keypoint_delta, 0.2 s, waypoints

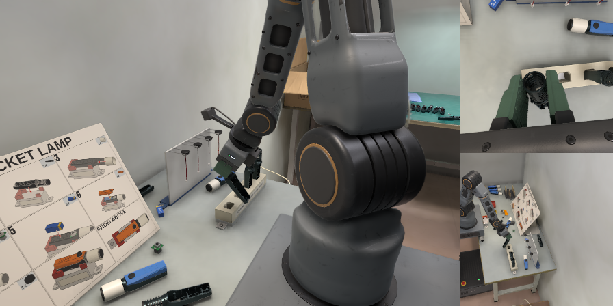R -13 325 668, -40 82 40, 39 -24 89, 24. Base. Camera 490, 0 40 92, 100 0 0

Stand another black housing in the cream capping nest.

R547508529448457509447465501 B500500500
